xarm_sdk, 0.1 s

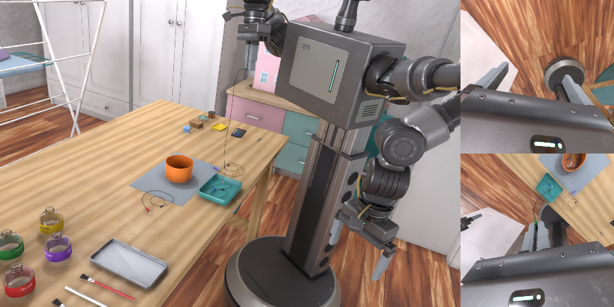R 370 -48 442, 8 19 -98, -10 -97 -20, 5. L 414 479 160, 0 0 -100, 0 -100 0, 110. Base. Camera 1038 774 693, -55 -70 -46, -82 55 13
right.set_servo_cartesian([370.4, -47.6, 441.6, -168.4, -3.2, -6.4])
right.set_gripper_position(40)
left.set_servo_cartesian([413.8, 478.6, 160.3, 180.0, 0.0, 0.0])
left.set_gripper_position(850)
base.move(0.0, 0.0, 0.0)

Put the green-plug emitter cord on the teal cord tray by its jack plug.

right.set_gripper_position(1)
